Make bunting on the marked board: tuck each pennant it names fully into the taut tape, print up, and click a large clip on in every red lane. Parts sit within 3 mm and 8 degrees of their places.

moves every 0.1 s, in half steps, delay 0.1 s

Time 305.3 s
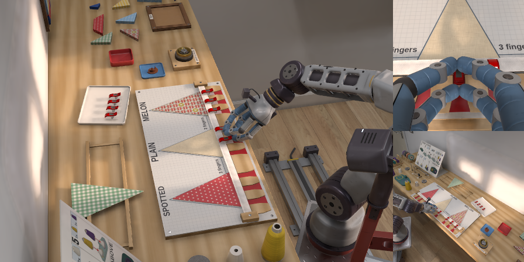C541 R528754539429569486480500598000t518492646i518505646m482507646r482494646e635687482

R479460521t500487501i500516501m500514501r500485501
R447464532i500512501
R424480543501502498500t500497500i500506500r500494500
R410494550502502496500m500502500
R406500553502502496500
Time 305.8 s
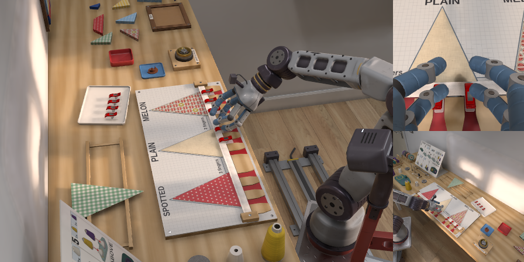C541 R516746547430570486481500598025t518479647i518520647m482521647r482479647e629684490

R406500553501502498500m500499500
R407500551501504498500r500501500
R407498551502504496500
R406498553500504496500i500499500
R406498553500504496500
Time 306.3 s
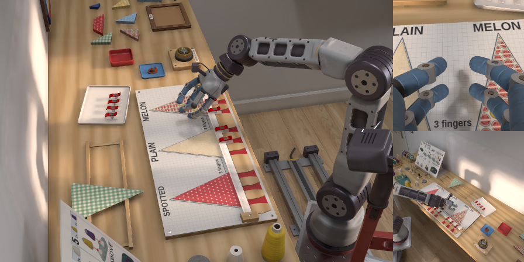C541 R491746561433573489483500598025t518480647i518521647m482521647r482480647e608680510

R407500551502504496500
R407500551502504496500
R406500553
R406498553501502498500
R407498551502504496500
